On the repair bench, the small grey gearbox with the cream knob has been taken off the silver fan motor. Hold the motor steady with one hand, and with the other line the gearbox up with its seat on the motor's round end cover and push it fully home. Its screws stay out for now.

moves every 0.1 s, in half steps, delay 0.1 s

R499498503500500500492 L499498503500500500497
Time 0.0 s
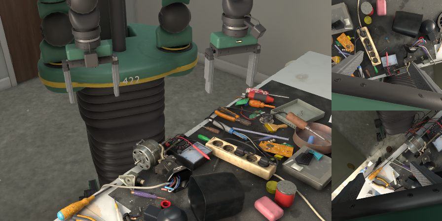C532 R451623464500600500595500531110e416519525 L543615463500600500405500469110e516524534

R501502508503504497500 L492502501500502500500
R505512515509512492479 L482508499500506500491
R507524527518522486500 L469518498500510500500
R512534538525532483476 L457528497500512500489
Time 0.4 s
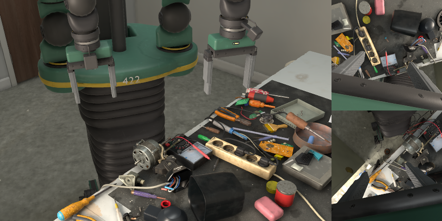C532 R451625466504600504597495525085e416519524 L540617463500600500404500472101e516524533

R516542547532540478500 L447534494500514500500
R519548555536544472479 L440540493500518500494
R521550554537548471500 L434542494499520503500
R521548550539550470495 L432544494499520503496
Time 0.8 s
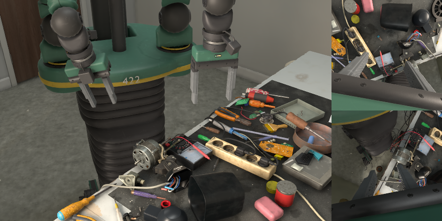C532 R455635476525594523597476493050e418520518 L529625462500600500401500483086e514524532

R523542542539550470500 L432544494500520500500
R523536534539550470500 L434544494500520500500
R522532525539548470500 L434544494499520503500
R522530521538548468500 L434544494499520503500
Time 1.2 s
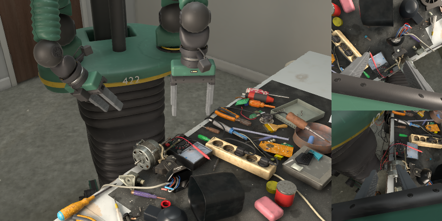C532 R460644484554577534580465452045e420523504 L515635460499600501400499498082e512526528

R520530515537550469500 L434546494501522502500
R517528508537550471500 L434544494500522500497
R512528502539550470500 L434544494498520501500
R507526497539550470500 L434544494499520503500
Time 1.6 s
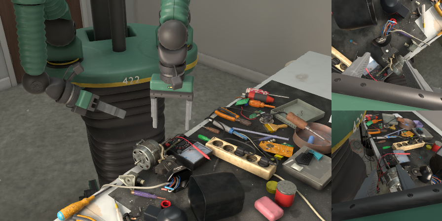C532 R464651486580554528549469419045e417535483 L502645459499600501401499513079e509529521

R502526490537548471500 L434544494499520503500
R498528486538548473500 L434544494498520501500
R492530482540548472500 L435544496498520501500
R489532479539550470500 L435544496501520502500
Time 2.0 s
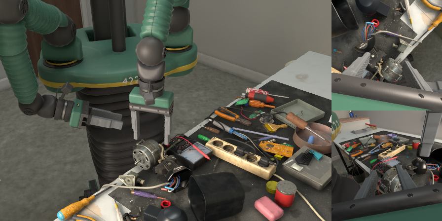C532 R464657483595529508512488401045e406557463 L488655457498600501404498527079e505534514

R483536477537550471500 L435544496501520502500
R475540474538550473500e427634488 L437546495499520503500
R468542470538548473500 L441548495498518501500
R463546470537548471500 L449554498498516501500
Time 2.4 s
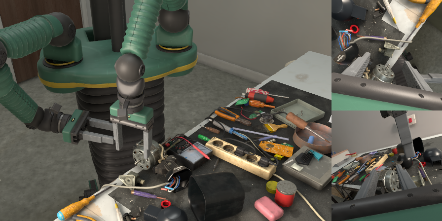C532 R460665478597510479477517404045e389586456 L474665456497600502409497541079e499541506

R463544470535546474500 L465556500498512501500
R467540475532540478500 L483552501
R476530480523530483500 L496542502
R484520487517520488500 L501532502
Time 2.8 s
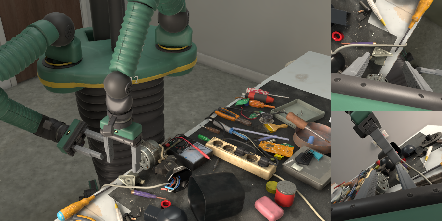C532 R452674471587501451456545422045e376609462 L467677455498600502412497547079e494549500

R491510493510512493500 L501518502
R497504499 L501506502
hold
hold
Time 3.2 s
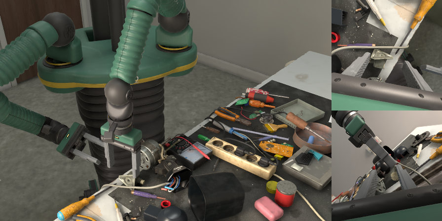C532 R450677470583500445453552429045e373615465 L467681455498600501412497547079e493552498

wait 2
R502496504 L502496504
R502494504 L502494504
R502494504
L502496504
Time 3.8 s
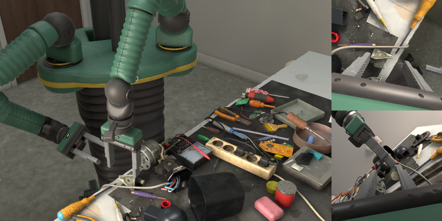C532 R451677470584500445453551428045e373614465 L467680455497600501412497547079e493551498

hold
hold
L503500501500500500495
L509512500
L515526500500500500495
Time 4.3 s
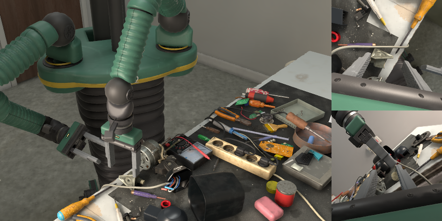C532 R451676470584500445453551428045e373614465 L468681455497600501412497547074e493551498

L514534498
L509534500
L505530502500500500500
L502524504
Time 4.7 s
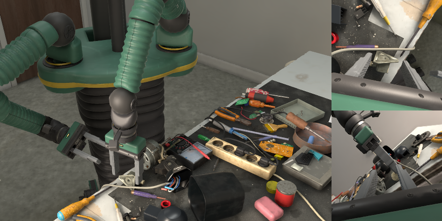C532 R451677470584500445453551428045e373614465 L470688455498600502412497547072e493556495

L501514502
hold
hold
L499496503500500500460
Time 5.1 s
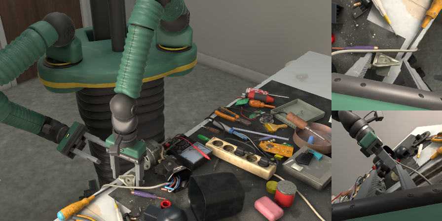C532 R451676470584500445453551428045e373614465 L470691455498600502412497547072e493559493

L499496503500500500460
L501496502500500500460
L501498502500500500460
L501498502500500500490
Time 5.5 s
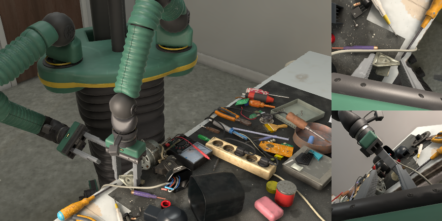C532 R451677470584500445453551428045e373614465 L470691455498600502412497547057e493559494

L501496502500500500490
L501496502498500501490
hold
hold
hold
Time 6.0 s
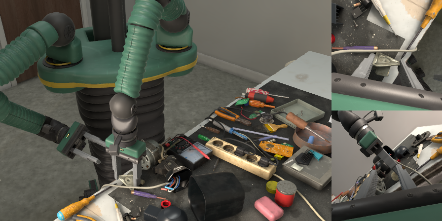C532 R451677470584500445453551428045e373614465 L470691455497600502412497547057e493558494

hold
hold
R506496499 L501478502
R512494497 L498456501498502501500
R517490495 L494438502486504508500
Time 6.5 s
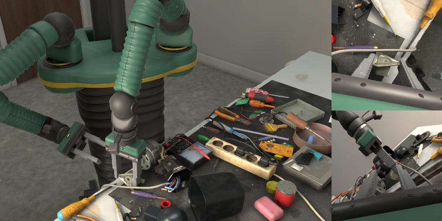C532 R451676470584500445453551428045e373614465 L470688454497600501412497547057e493557494

R518490497 L488432503471508515500
R516492497 L486438504462508519500
R512492497 L485450506462508519500
L487466506470508515500
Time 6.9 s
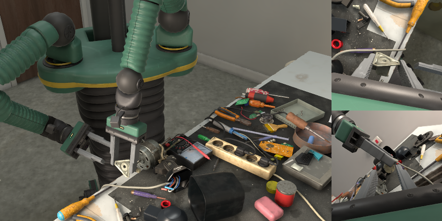C532 R455675468584500445453551428045e374613464 L467676455487597481415498552057e496545503

L491476504479506511500
L496486502
R501498502 L501494502496500502500
L501496502
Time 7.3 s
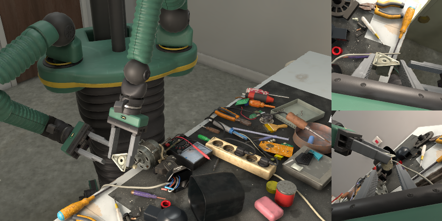C532 R455675468584500445453551428045e375613464 L465672455479593469416500555057e497539508

hold
hold
R518498492499502498500e513506494
R536498482
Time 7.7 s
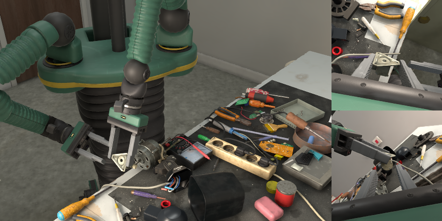C532 R455675468583500445453551428045e375613464 L465672455480593469416500555057e497539508

R547498473497502499500
R550498470498502501500
R550496470500502500500
R545496474
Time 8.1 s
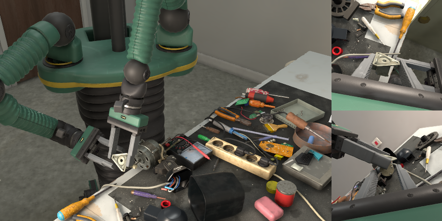C532 R465675461583499444452551429045e379615462 L465672455480593469416500555057e497539508

R537496480
R527498486
R514498492
hold
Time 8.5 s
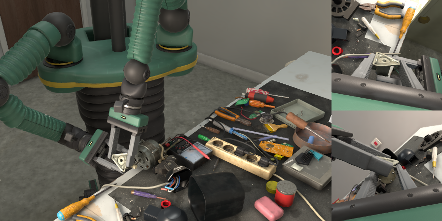C532 R472675457582499443452551429045e383615460 L465672455480593469416500555057e497539508

R501496502
R502496504500500500460
R501498502500500500460
R501498502500500500461
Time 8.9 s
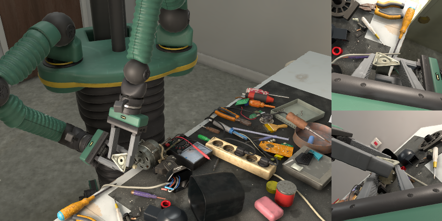C532 R472675457582499443452551429038e383614460 L465672455480593469416500555057e497539508

hold
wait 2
L502498504500500500517
hold
hold
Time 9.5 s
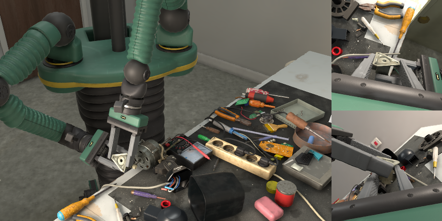C532 R472675457583499444452551429038e383615460 L465672455479593469417500555064e497539508

L501496502
L504486505
L507466512
L520454526501502502495
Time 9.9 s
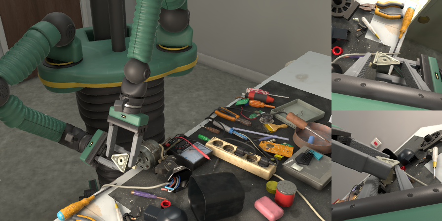C532 R472675457582499443452552429038e383615460 L466671456480593469416500555074e497539508

L534454544505502502500
R502498504495500504500 L552472560512504503481
R501498502485500511500 L568496575520508506500
R501500502474500520500e515496494 L577512582523510508464
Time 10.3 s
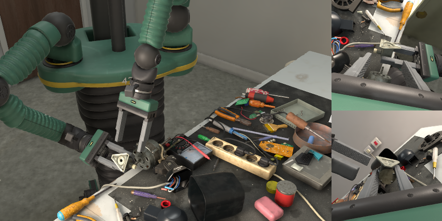C532 R472675457583499444451549428038e383614460 L474664465478594475418496557074e508532516

R501502502462500527500 L580516585524510509500
R502502504451502537500 L579516586524510509460
R500504504438502544500 L577516587524508509500
R498506505432500549500 L559530575520506506486
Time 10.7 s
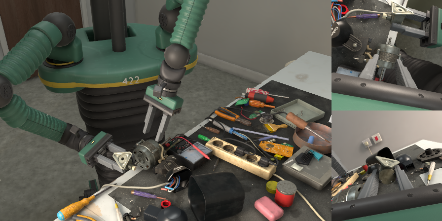C532 R472676457582501443443513419038e386614459 L490667482471595492422481560033e532535520

R497506503427500553500e531500491 L529554551513506505500
R499506503424502555500 L500570526508504503500
R498508501424502555500 L484568509
R496508502424502555500 L481554502501500497491
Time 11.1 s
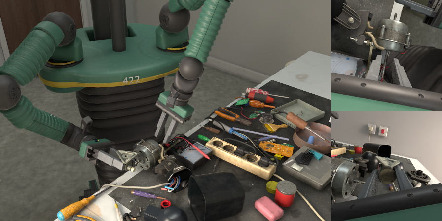C532 R471678458581502442450450429038e391614457 L495679491467594501425473561026e543543516

R495506504424500557500e519508498 L481538497
R498508505424500557500e505512502 L488520497
R500510504424500555500e493516505 L495506498
R500512504425500554500e489522509
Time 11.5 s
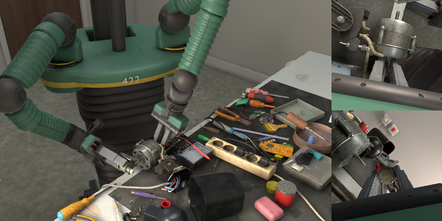C532 R471680458580503440480407469038e395616457 L492687490468595502425474561017e538550507

R498516505429502553500e502522506
R498516505437502547500e520520502 L499498503
R501512506445500539500
R506506508459500531500
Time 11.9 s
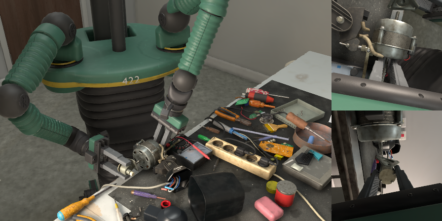C532 R470684458579502438515403517038e395621458 L492687490468595501425474561017e538549506

R506500508470500522500
R504496509481500512500 L501496502500500500483
R502496506492500506500
hold
